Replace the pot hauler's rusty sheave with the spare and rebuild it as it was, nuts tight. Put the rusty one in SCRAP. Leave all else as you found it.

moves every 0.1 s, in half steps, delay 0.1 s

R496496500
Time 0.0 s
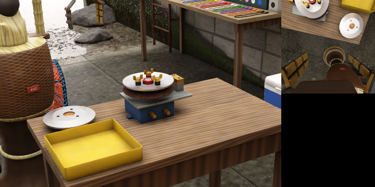C521 R440597687499600500424500435132e364474737

B501502500
B502508500
B504517500
B506527500
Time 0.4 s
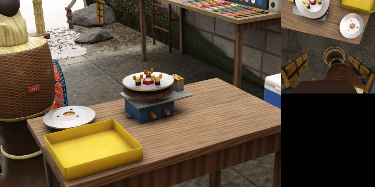C521 R442596688500600501424500435132e367474738

B509535500
B511542500
B512549499
B513555499
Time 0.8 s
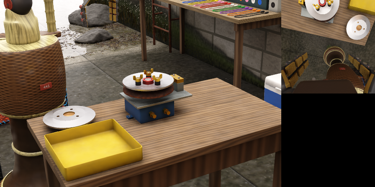C521 R458596696499600501424500435132e383474746

B515560500
B516565500
R500498502 B517568499
B517570499
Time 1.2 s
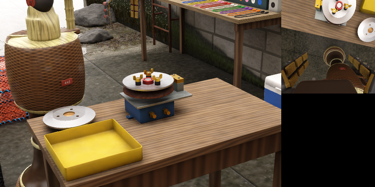C521 R483596708499600500424500436132e407474758

B517570500
B517570500
B517568500
B516566499
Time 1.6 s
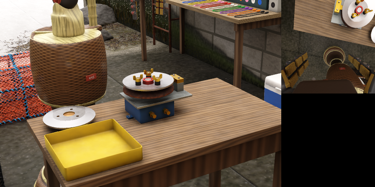C521 R510597722499600500423500436132e434474772

B515562499
B514557500
B513551500
B511544500
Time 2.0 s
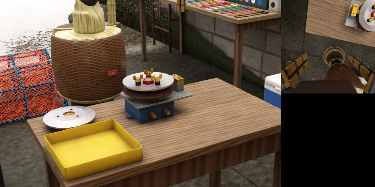C521 R533597733499600500423499436132e456473783

B509536500
B507528500
B505520500
B503512500
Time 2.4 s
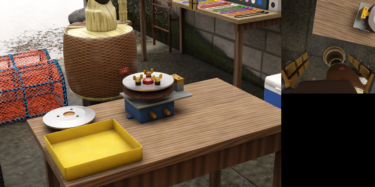C521 R544597738499600500423500436132e468473788

hold
hold
hold
hold
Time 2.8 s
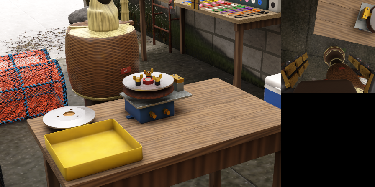C521 R545596739499600500423500436132e469473789

hold
hold
hold
hold
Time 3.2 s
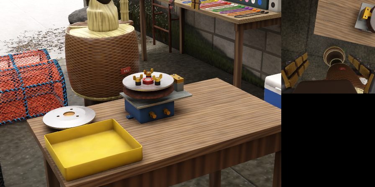C521 R546597739499600500423500436132e470474789

R489500487500506500460
R481504472500512500460
R468510448500522500460
R456516429500532500500
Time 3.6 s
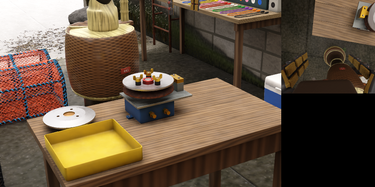C521 R542598733499600501418500443132e470474787

R444522407500540500500
R436524392498546500500
R433526384496550500500
R431526383496552500500
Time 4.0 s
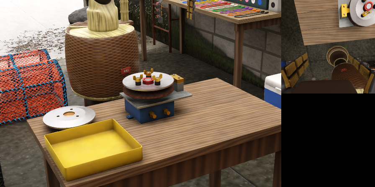C521 R530604712500600502404501472129e471476777

R431528383498552502460
R431526383498552502460
R431528381496552502460
R429526381496552502460
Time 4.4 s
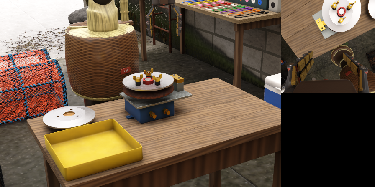C521 R516610687500600502401500510095e471482762

R429526383496550502460
R431526383496550500464
R433528384498550500500
R434526388498550502500
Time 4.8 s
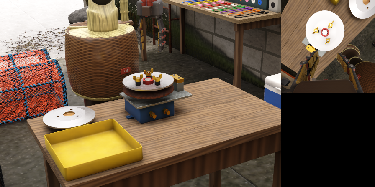C521 R501616663501600501411500546058e469490745

R443522401498544502500
R455516420496536502500
R468510446496526502500
R482504468496516502500
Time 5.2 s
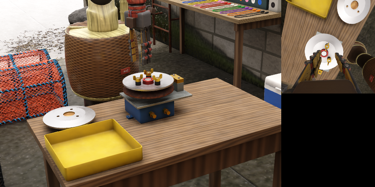C521 R491621645500600501427499568050e467498733

R494498485
R498496498498502500500
hold
hold
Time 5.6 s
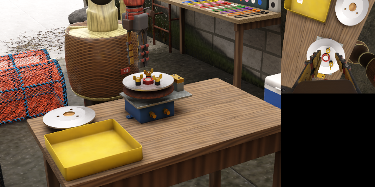C521 R490622643500600500429500570050e466499732

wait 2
R502494504
hold
R501494506
hold
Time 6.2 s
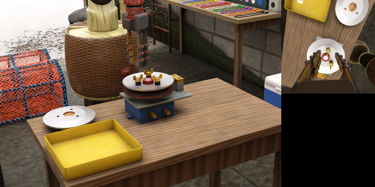C521 R490621643500600500429500570050e466498732

hold
R500496502
R500500502500500500485
R500512502
R500528504500502500500
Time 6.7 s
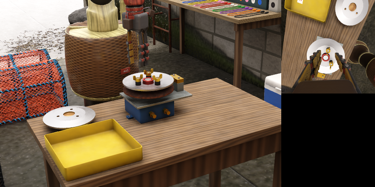C521 R490622643500600500429500570050e466499732

R500542504
R500546502
R500544502
R502534502
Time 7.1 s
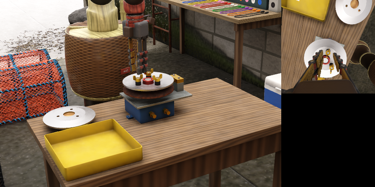C521 R490631643500600501429500571035e467503728

R502526504
R500520504
hold
hold
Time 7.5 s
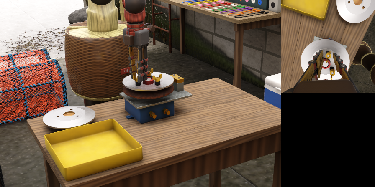C521 R490637643500600500429500571035e468505726

R502494502500502500465
R502496504
hold
hold
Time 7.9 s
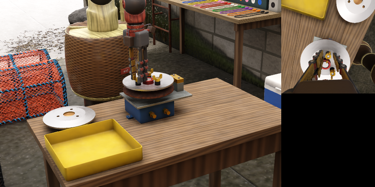C521 R490637643500600500430500571033e468505726

hold
hold
hold
hold
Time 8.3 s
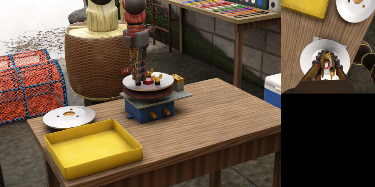C521 R490637643500600501430500571019e468505726

hold
hold
R500496502498450500500
R500496502498400500500
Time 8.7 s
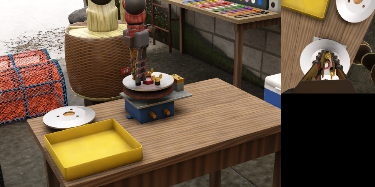C521 R490637643500600501428500569019e468505726

R500494502498378500500
R500494502500376500500
R500494502500376500500
R500496502498378500500
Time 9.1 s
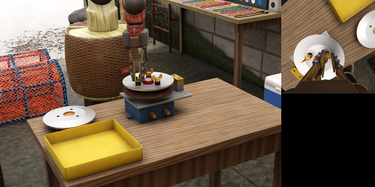C521 R490637643500600501401501489019e468505726

R500494504498378500500
R500494502498378500500
R500496502498378502500
R500496502498378502500
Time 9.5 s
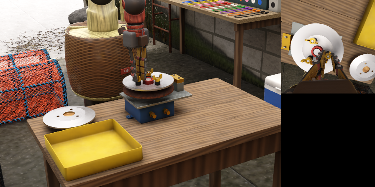C521 R490637643501600501445501416019e468505726

R500496502498376502500
R498496502500376502500
R498496502498378500500
R498496502498378500500
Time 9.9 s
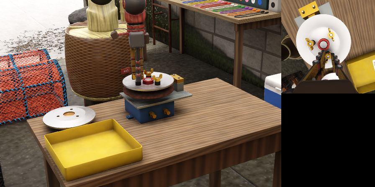C521 R490637643500600501531501405019e468506726

R498496502498378502500
R500496502498378502532
R500496502498376502500
R500496502498384500500
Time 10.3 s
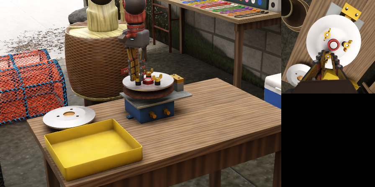C521 R490637643500600501593500463019e468506726

R498496502498426500500
R500496500498480500500
R500496504500542500500
R502496504500590500500
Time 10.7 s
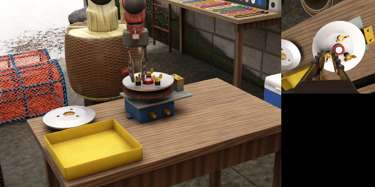C521 R490637643501600500600499501032e468506727

R500496504500612500500
R500498504500616500500
R500498504500616500500
R502496504500616500500
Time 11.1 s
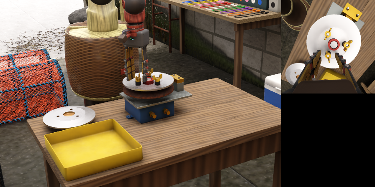C521 R490637643500600500571500429051e468506727

R502496502500616500500
R500496502500616500500
R500496502500616500500
R500496502500616498500
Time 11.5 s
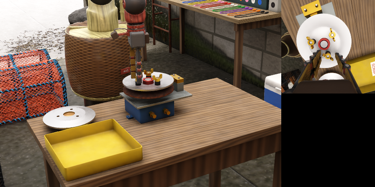C521 R490637643500600500494500400051e468506727

R500496504500614498500
R500496504500614500500
R500494502500616500500
R500496502500616500500
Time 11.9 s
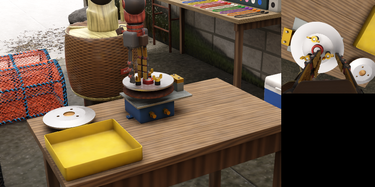C521 R490637643500600500422500437051e468506727

R500496504500616498500
R500496504500616498500
R500494502500616500500
R500496502500616500500
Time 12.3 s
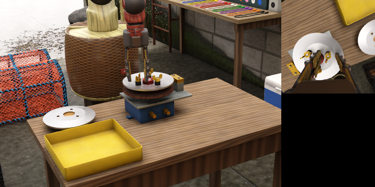C521 R490637643501600500401501517051e468506727

R502496504500616500500
R502496504500614498500
R500496502500614498500
R500496502500616500500
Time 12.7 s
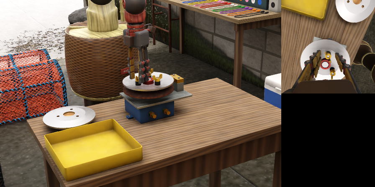C521 R490637643500600500447500585051e468506727

R500496504500616500500
R502496504500616500500
R500496504500616500500
R500496502500616500460
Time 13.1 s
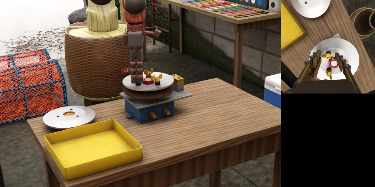C521 R490637643500600500528500596051e468506727

R500498502500616500460
R500498504500608500460
R502496504500568500500
R502496504498526500460
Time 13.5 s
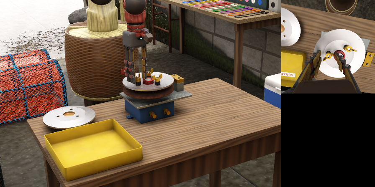C521 R490637643500600501588500548044e468506727

R500496502498504500460
hold
Re508502485
hold
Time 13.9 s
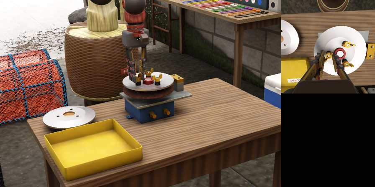C521 R490637643500600500590500543020e468506727

hold
hold
R500496502500452500500
R500496502500406500500
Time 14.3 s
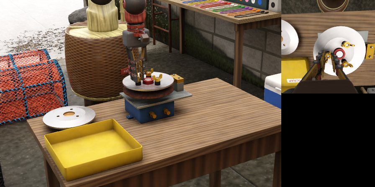C521 R490637643500600500589500546019e468505726

R500496502500386500500
R500496502498384502500
R498496502498382502500
R498494502500382500500
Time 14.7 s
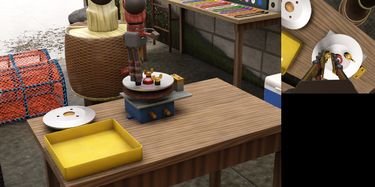C521 R490637643500600500527500596019e468505727

R498494502500384500500
R498496502498384500500
R498496502498384500500
R498494502498384502500
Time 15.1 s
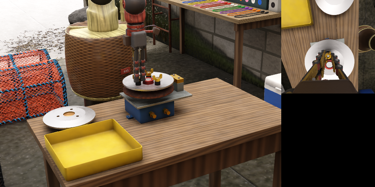C521 R490637643501600500446500584019e468506727

R500494502498384502500
R500496502498384500500
R500494500498384500500
R500494500498384500500
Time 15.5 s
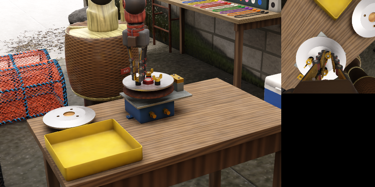C521 R490637643500600501401500516019e468506727

R500494500498384500500
R500496500498384500500
R500494500498384500500
R500494502498384500500
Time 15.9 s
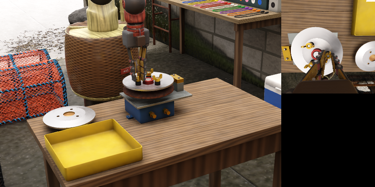C521 R490637643500600501422501437019e468506727

R500494502498382500500
R500494502498382500500
R500494502498384500500
R500494502498384500500
